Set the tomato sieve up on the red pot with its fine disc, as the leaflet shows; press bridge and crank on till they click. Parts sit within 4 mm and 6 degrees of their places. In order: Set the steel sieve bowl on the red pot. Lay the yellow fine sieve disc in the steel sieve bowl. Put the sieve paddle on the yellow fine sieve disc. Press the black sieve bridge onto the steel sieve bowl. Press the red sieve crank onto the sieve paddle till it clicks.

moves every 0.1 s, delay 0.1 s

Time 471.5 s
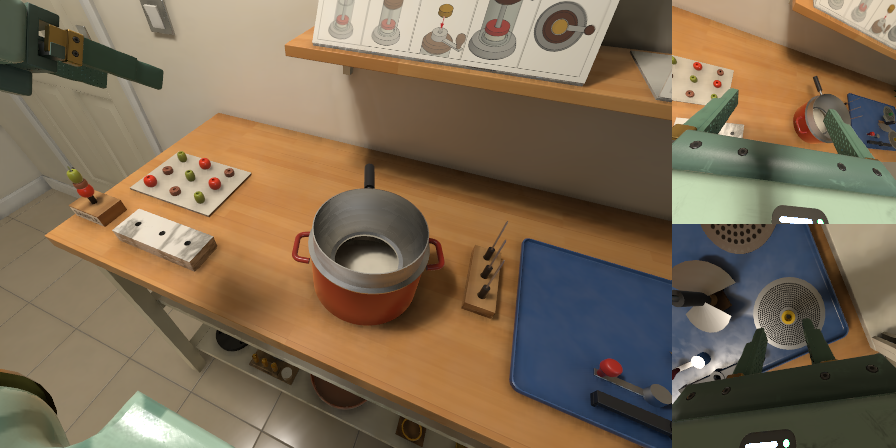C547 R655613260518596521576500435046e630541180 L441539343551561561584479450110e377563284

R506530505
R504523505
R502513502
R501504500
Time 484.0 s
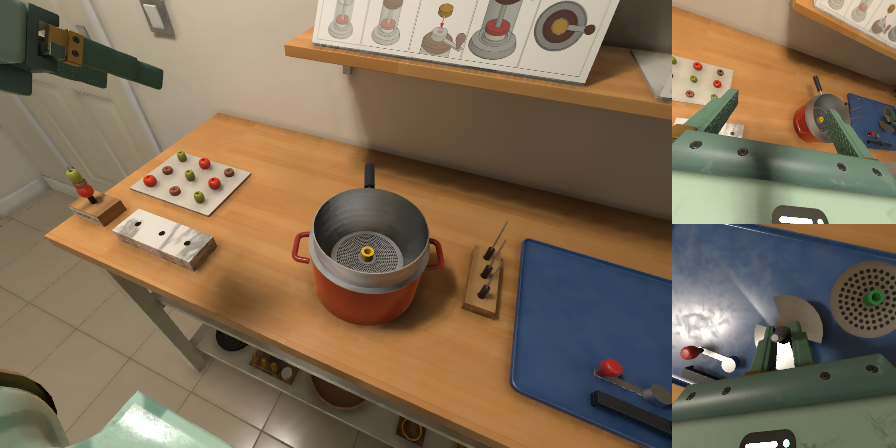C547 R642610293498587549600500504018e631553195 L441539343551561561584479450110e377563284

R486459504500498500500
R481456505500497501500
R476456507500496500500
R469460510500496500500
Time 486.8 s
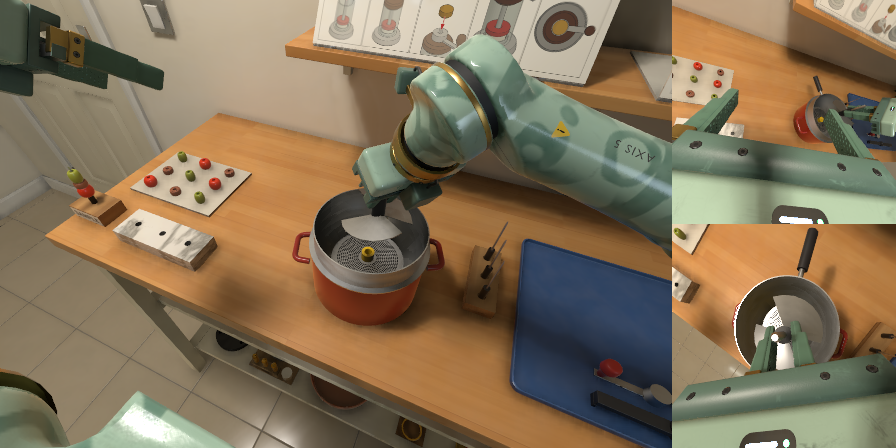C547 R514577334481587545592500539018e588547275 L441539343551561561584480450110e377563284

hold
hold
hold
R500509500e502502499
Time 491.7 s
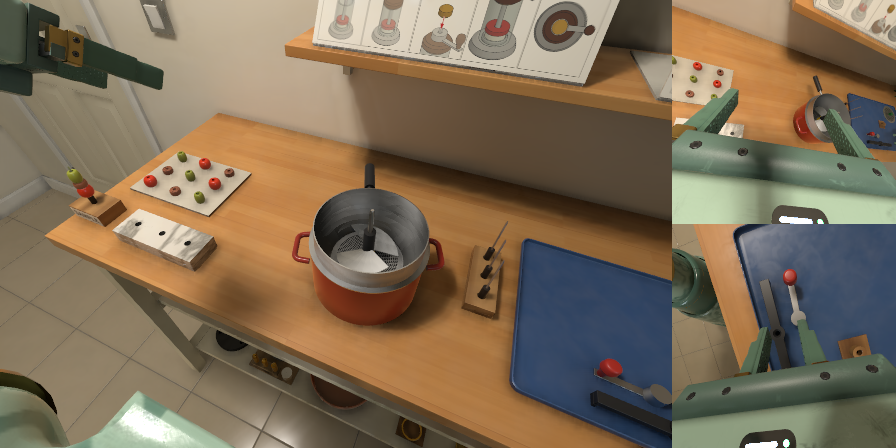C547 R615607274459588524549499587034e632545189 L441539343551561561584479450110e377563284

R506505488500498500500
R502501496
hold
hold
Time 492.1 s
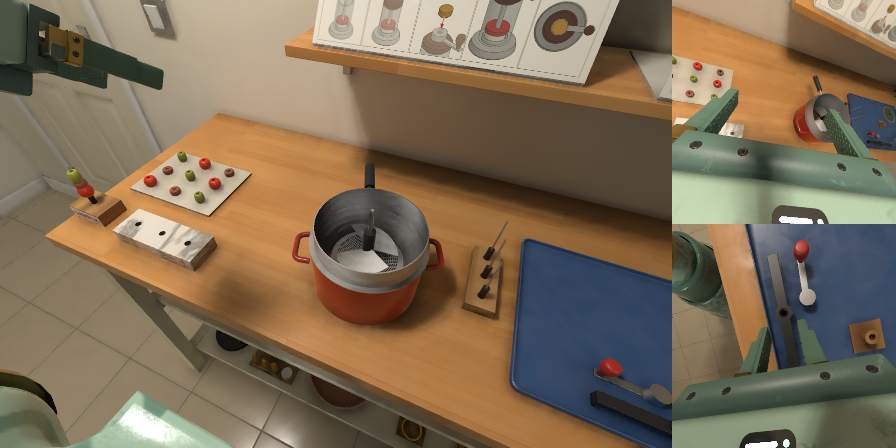C547 R620610267458588522545500589034e631544186 L441539343551561561584479450110e377563284

hold
hold
R494511502
R489523505500501499500
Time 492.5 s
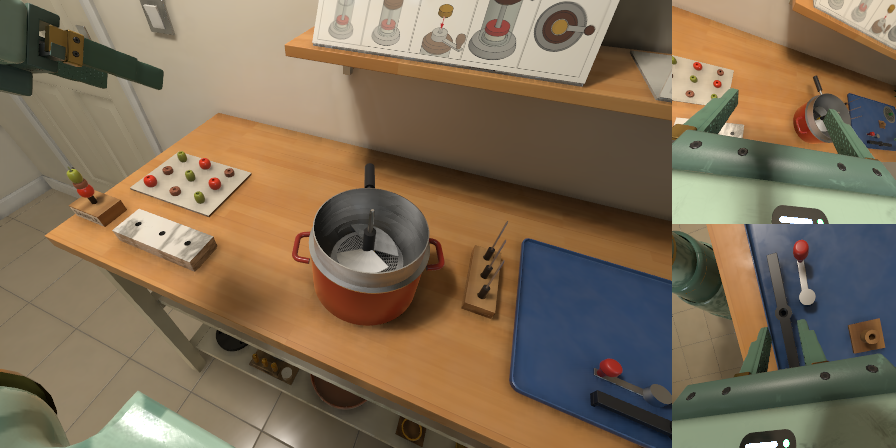C547 R620610267458588522545500589034e631544186 L441539343551561561584480450110e377563284

R487528506
R487528506
R490523505500500500500
R492517504
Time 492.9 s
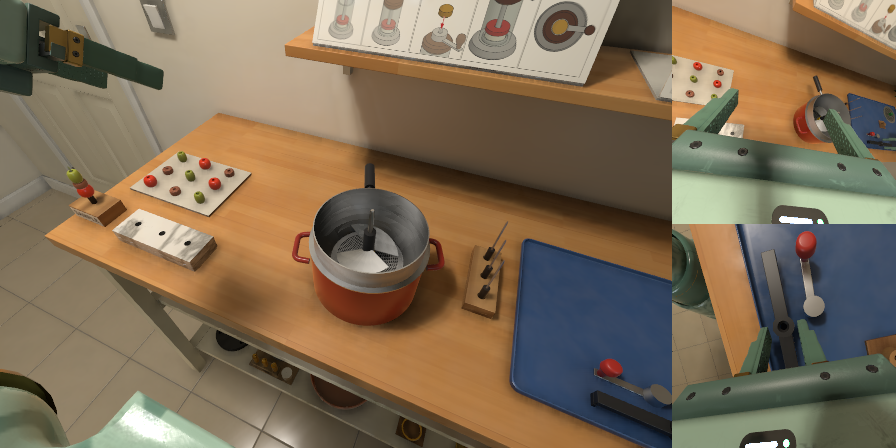C547 R615621269459588522546500589034e632547190 L441539343551561561584479450110e377563284

R496509502
hold
hold
R500500500500500500465
hold
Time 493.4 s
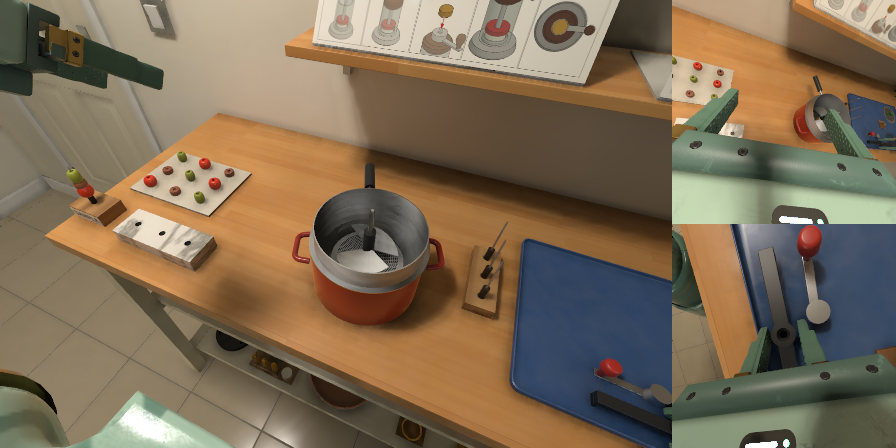C547 R613626270459588521546500589034e632550192 L441539343551561561584480450110e377563284

hold
hold
R500498500
R499489501
R498479503
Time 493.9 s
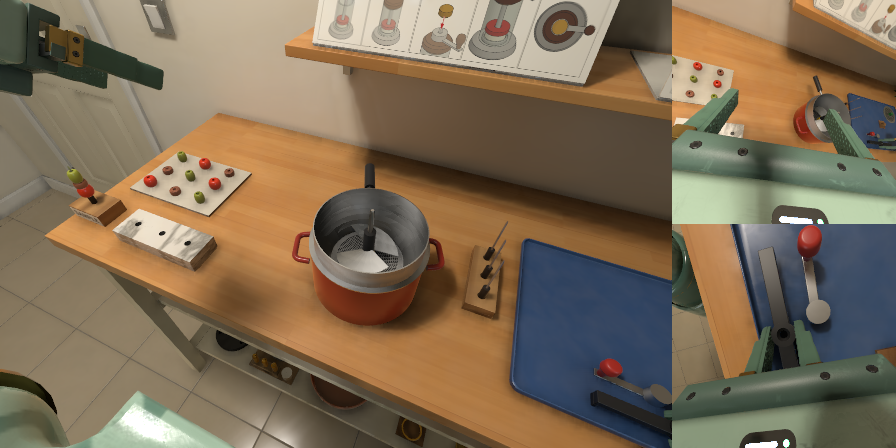C547 R613626270458588521545500589027e632550192 L441539343551561561584479450110e377563284

R493472510500499500500
R489469519500498500500
R485467527500497500500
R482466531500496500500
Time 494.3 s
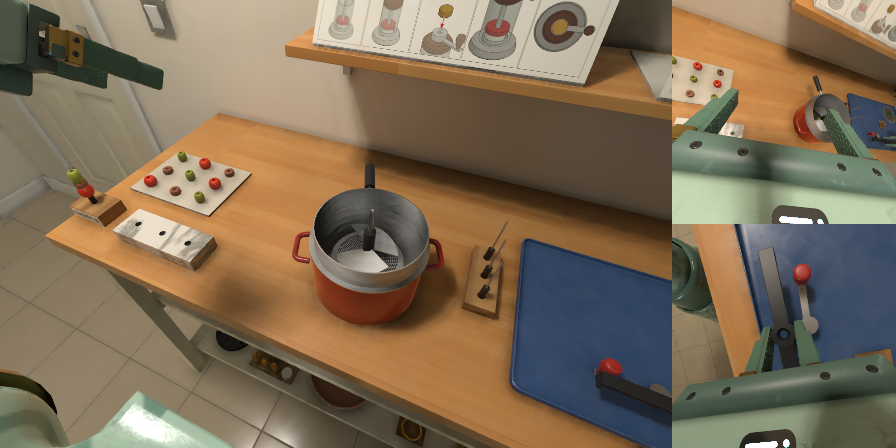C547 R610615275459589521544499590027e632548194 L441539343551561561584480450110e377563284

R480465532500496500500e502496533
R479465533500496501500
R478467535500495501500
R476471536500495500500
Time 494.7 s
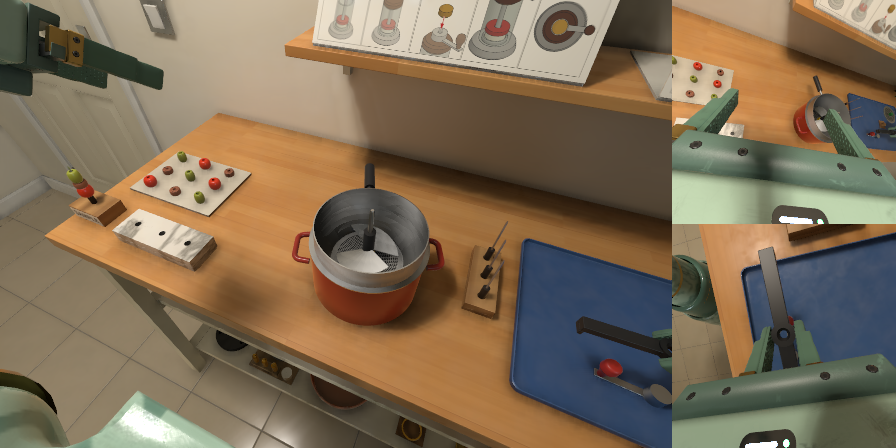C547 R602599290457589518539500592027e633547208 L441539343551561561584480450110e377563284

R473475537501495500500
R469479537501495500500
R466484536500496500500
R463489535500496500500
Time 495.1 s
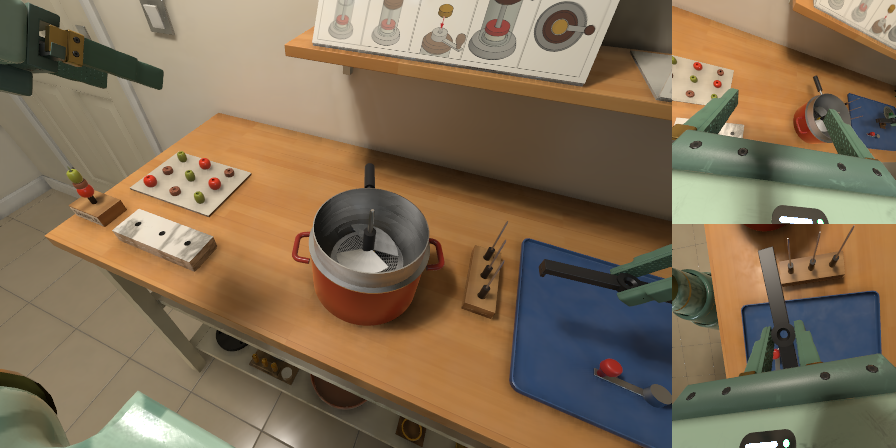C547 R590588306456588515531500595027e630545227 L441539343551561561584480450110e377563284

R460492533501495500500
R457493530501496500500
R455493526501496501500
R453494522501495501500
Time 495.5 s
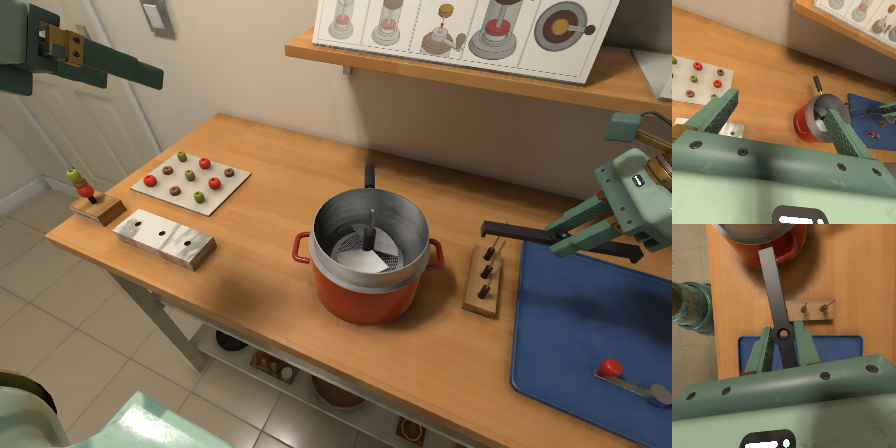C547 R573584321455589511525500597027e621544246 L441539343551561561584480450110e377563284

R452494518500495500500
R450494514500496500500
R449494511501496500500
R449494509501495500500
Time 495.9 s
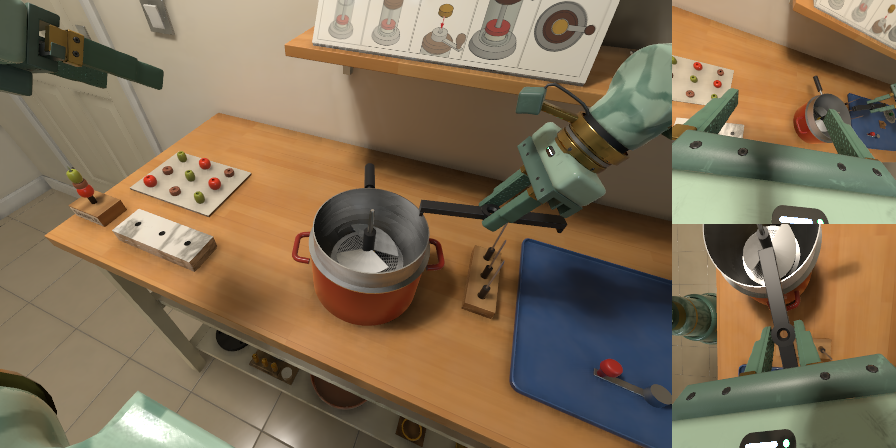C547 R551582329454589508518500598027e609542261 L441539343551561561584480450110e377563284

R449494507500495500500
R449494505500496501500
R454495503501497501500
R460495502501497500500
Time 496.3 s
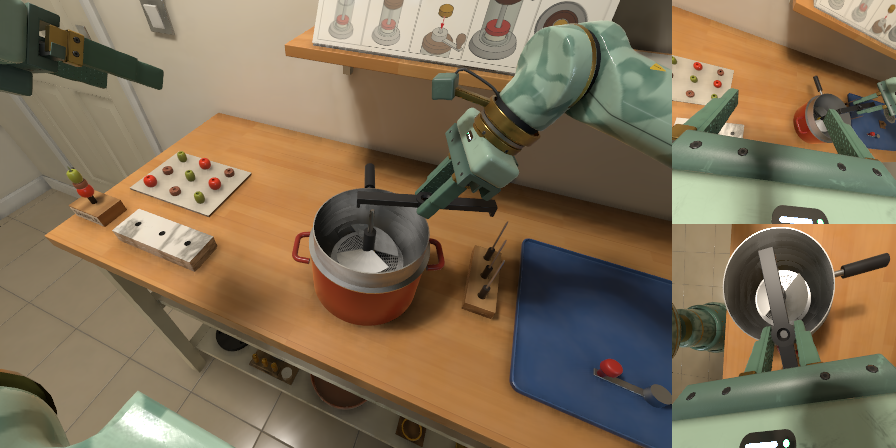C547 R529580333454589505511500599027e595540271 L441539343551561561584480450110e377563284

R468496501500498500500
R476497501
R487498500
hold
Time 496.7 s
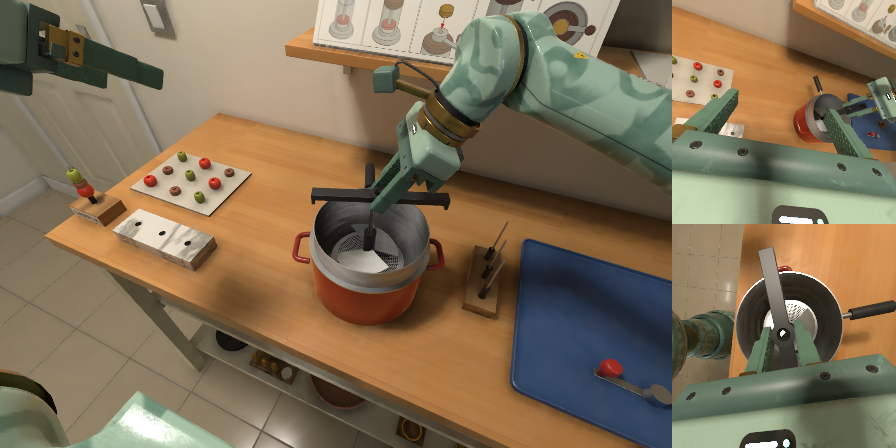C547 R514578334454589504508500600027e585539277 L441539343551561561584479450110e377563284

hold
hold
R501509500
R502517501
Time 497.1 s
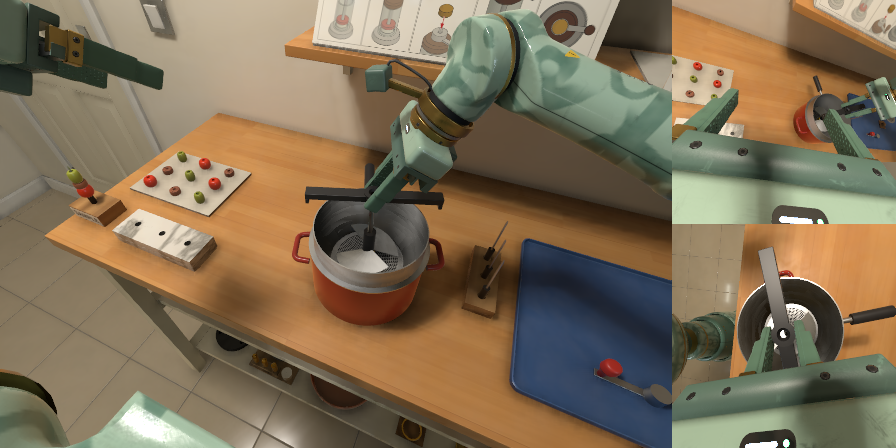C547 R513578334453588504508500600027e585539277 L441539343551561561584479450110e377563284

R502518500
R501516500
R500514499
R500514499
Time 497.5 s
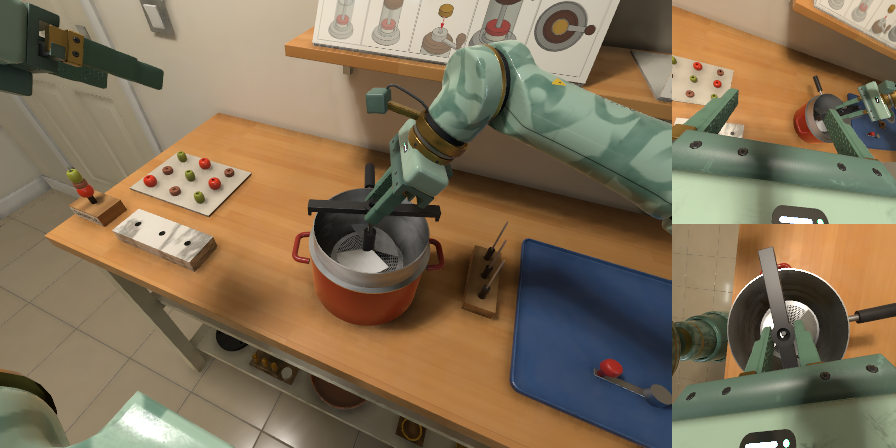C547 R513585334453588504508500600027e585543277 L441539343551561561584479450110e377563284

R500512499
R500511499500501500500
hold
R500501499
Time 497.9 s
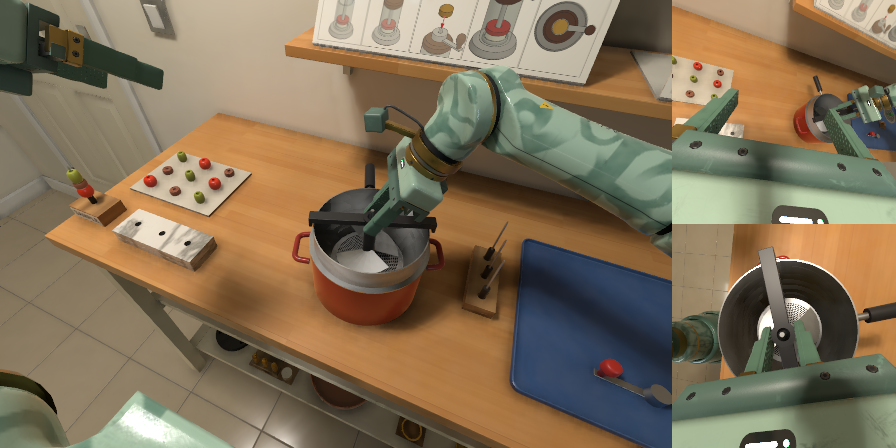C547 R513591334453588504508500600027e585547276 L441539343551561561584479450110e377563284

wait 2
R500502500
R500505500
R501508500
R501511500
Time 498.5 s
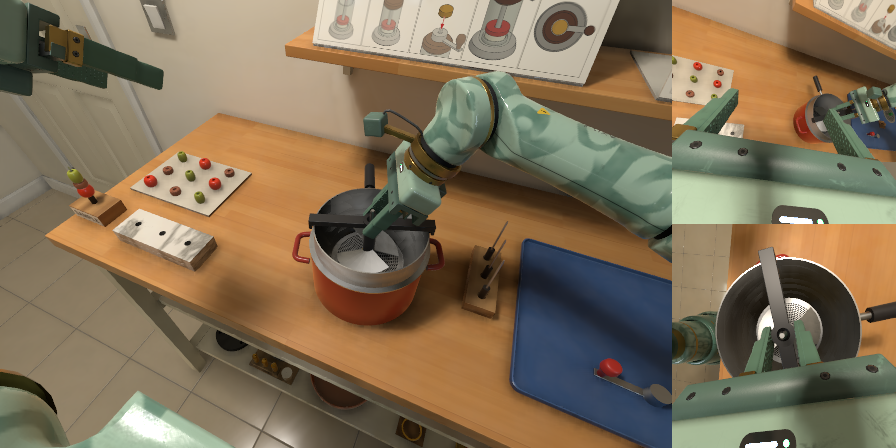C547 R513592334453588504509499600027e585547276 L441539343551561561584480450110e377563284

R501514500
R501516500
hold
hold
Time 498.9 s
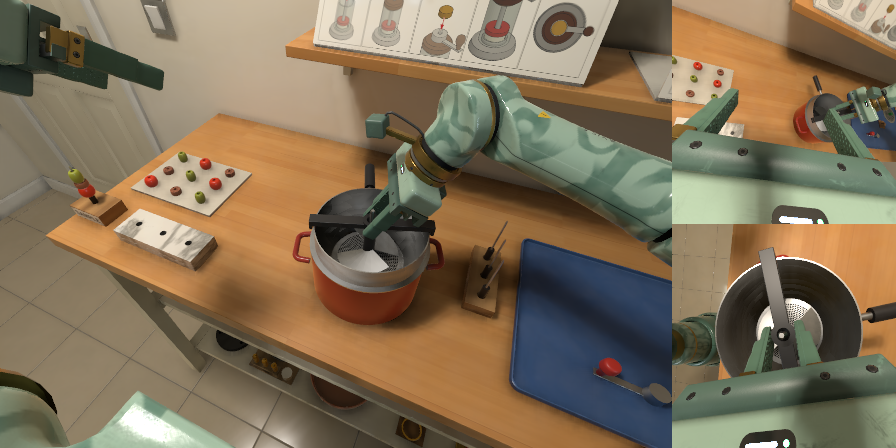C547 R513592334452588505508499600027e586548277 L441539343551561561584480450110e377563285

R501509501
R501504500
R501498500
R501493500
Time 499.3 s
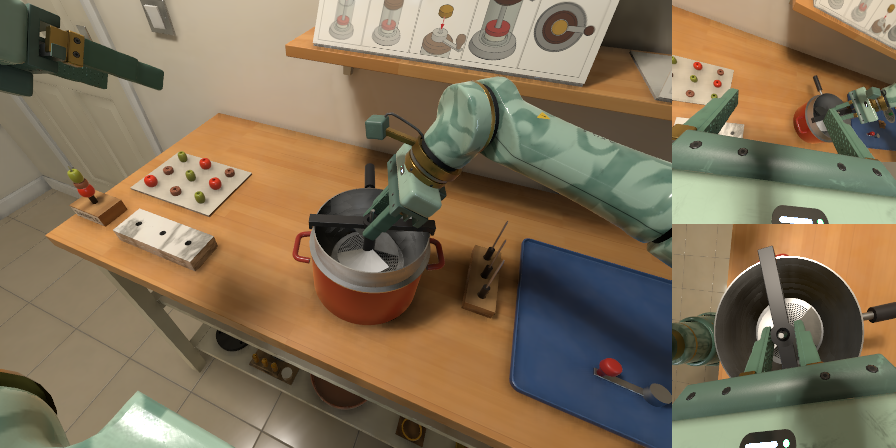C547 R513593334452588505509499600027e586548276 L441539343551561561584479450110e377563284

R501492500
hold
hold
hold
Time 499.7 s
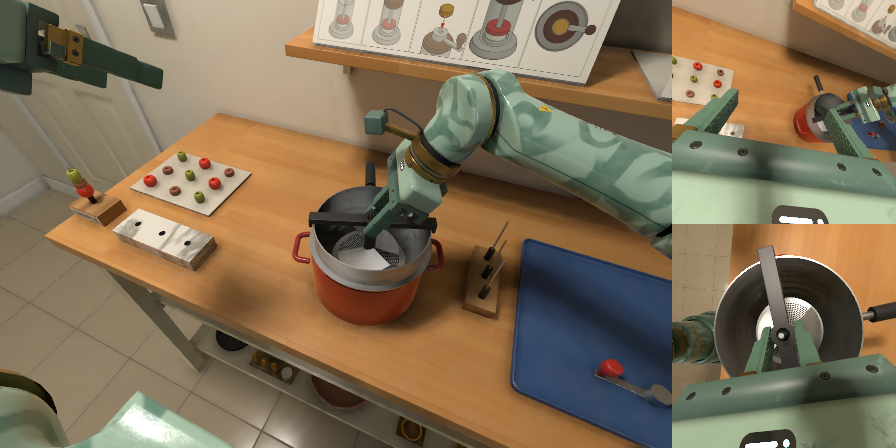C547 R513591334454589504509500600027e585547276 L441539343551561561584479450110e377562284

hold
R500502500
R500506500500500500516
R501505500500500500500
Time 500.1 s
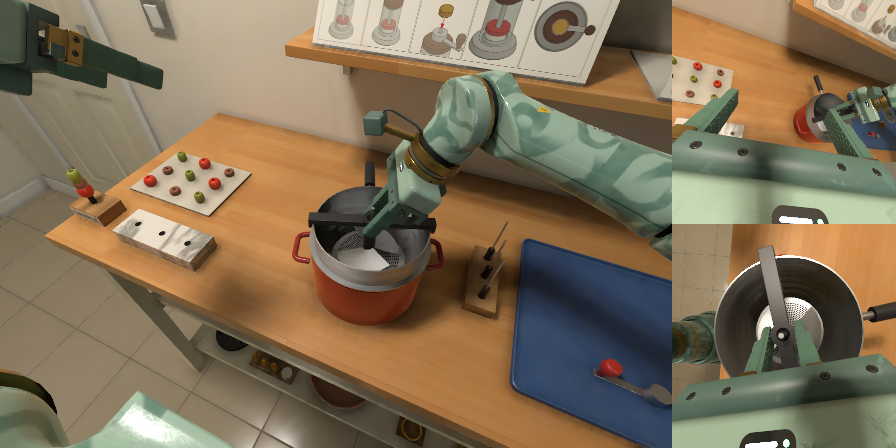C547 R513592334454588504508500600027e585547276 L441539343551561561584479450110e377563284

R501502500
hold
R500498499
R502486499
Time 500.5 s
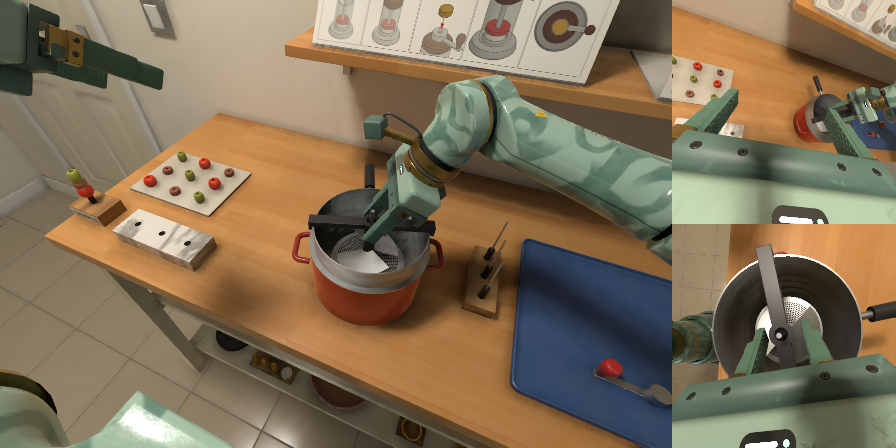C547 R513593334454588504508500600043e585548276 L441539343551561561584479450110e377563284

R507475498
R518472497500502499500
R530476495500505499500
R537488494500510497500e528496485
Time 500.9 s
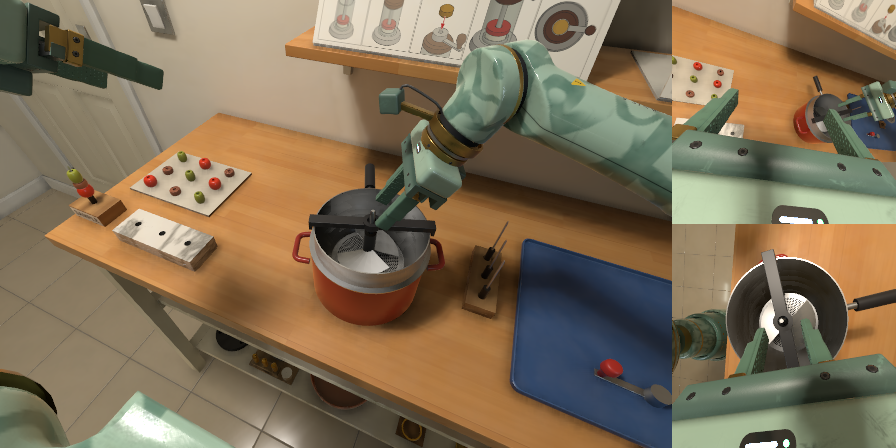C547 R519583333454589505511500599043e588542275 L441539343551561561584479450110e377563284

R540500493499515496500
R538505494498517495500
R535505494498517494500
R533505493497517494500
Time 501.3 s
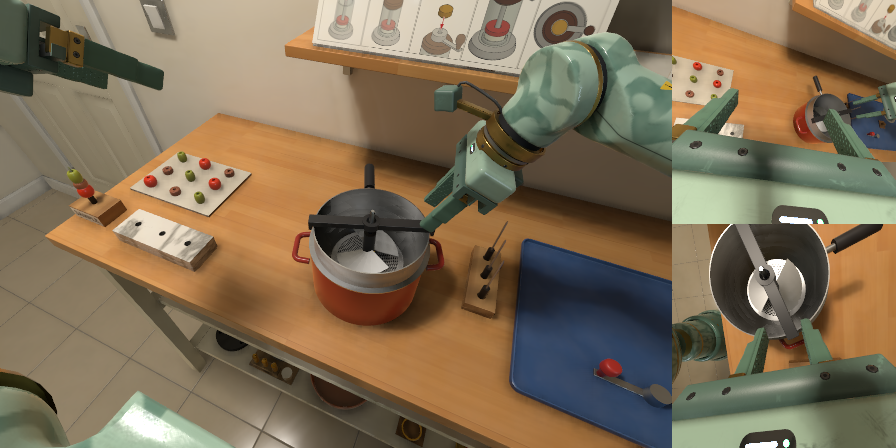C547 R534583331461591513530500595043e600541268 L441539343551561561584479450110e377563284

R532505492497517494500
R532504492496517494500
R532504491496517494500
R532504490496517495500
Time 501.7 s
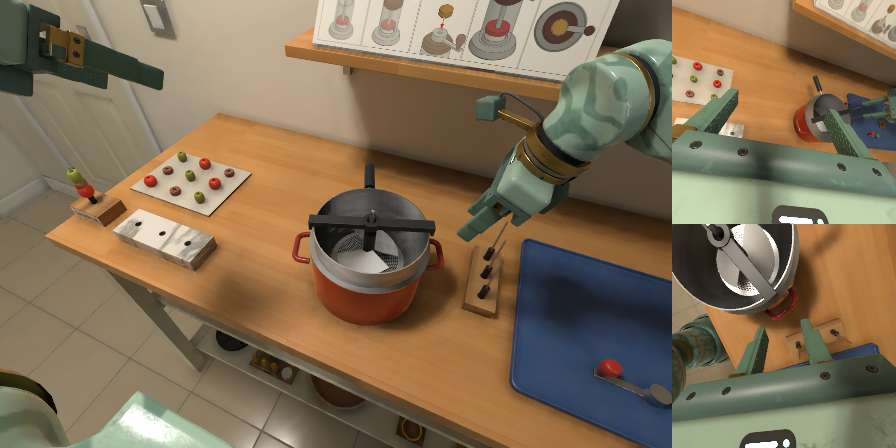C547 R550585327475595517557500582043e608539262 L441539343551561561584479450110e377563284

R532504488496517495500
R531505487495517495500
R530505487495517496500
R531505486495518497500
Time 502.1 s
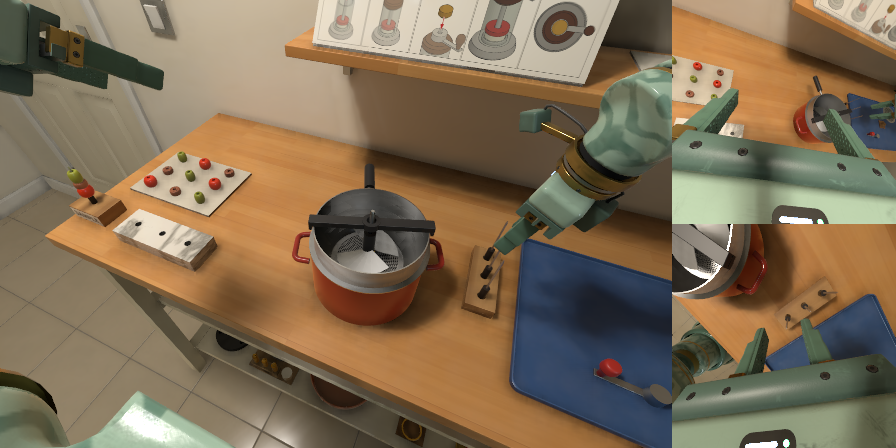C547 R564587322486598516577500564043e614538256 L441539343551561561584479450110e377563284

R530505484496518497500
R529506483496518497500
R528507483496517498500
R528508482496518498500
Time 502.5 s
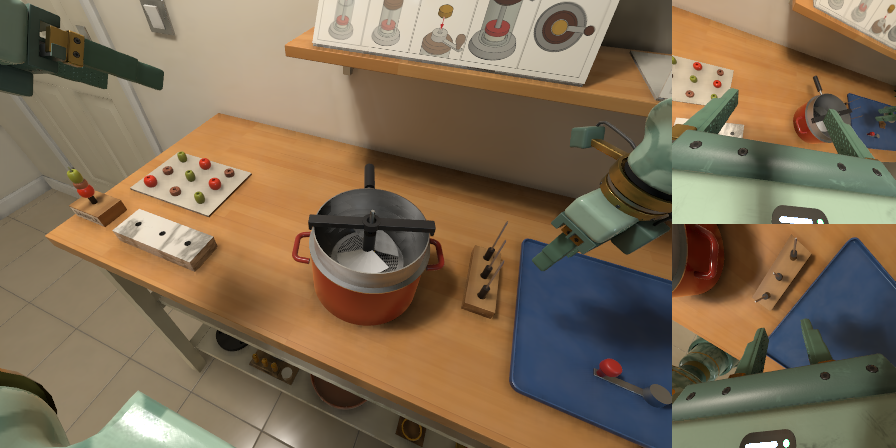C547 R578590315494599513591500541043e620537248 L441539343551561561584479450110e377563284

R528509480496518499500
R527510480497518499500
R526511479498518499500
R524511479498518500500
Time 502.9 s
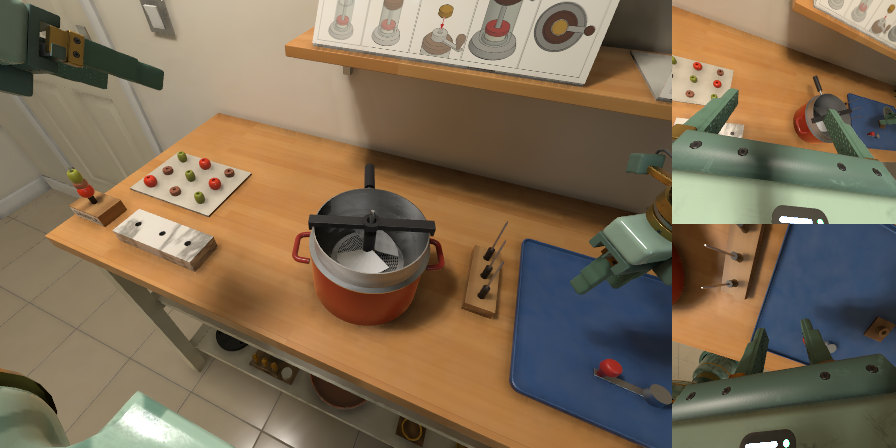C547 R590594307499600510599500514043e625539239 L441539343551561561584479450110e377563284

R524512479498518500500
R524513479497518500500
R523514478497519500500
R522514478497518500500
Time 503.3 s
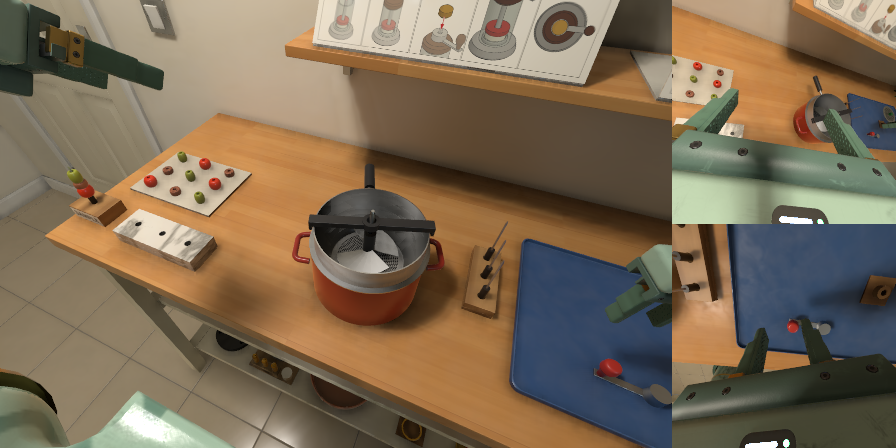C547 R600600297501600506599500486043e629542229 L441539343551561561584479450110e377563284

R521514478497517501500
R521514478498516501500
R520514479498514501500
R518512481497511501500
